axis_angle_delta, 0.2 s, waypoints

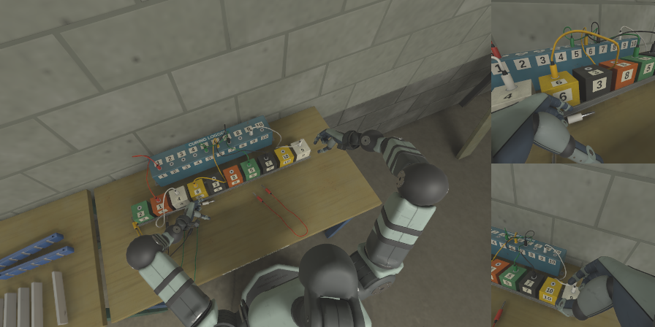R 506 -306 1074, 7 57 -82, 99 -14 -1, 15, tips 13 20 104, 12 59 106, 6 36 62, -8 34 55. L 531 183 827, -1 -68 -74, -100 2 0, 55, tips 13 7 104, 13 -85 105, 6 -37 62, -8 -34 55. Base. Camera 119 78 1915, 45 -11 -89, -36 -93 -6

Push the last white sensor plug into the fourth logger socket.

right position: 0.0 0.1 0.0; rotation: -0.89 0.41 -0.21 0.6; gripper: 1.6; thumb: 0.0 -0.1 0.0; index: 0.0 0.0 0.0; middle: 0.0 0.0 0.0; ring: 0.0 0.0 0.0
left position: 0.0 0.0 -0.7; rotation: 0.73 -0.44 0.52 0.5; gripper: 5.5; thumb: 0.0 -0.1 0.0; index: 0.0 0.1 0.0; middle: 0.0 0.0 0.0; ring: 0.0 0.0 -0.1
base: 0.0 0.0 0.0
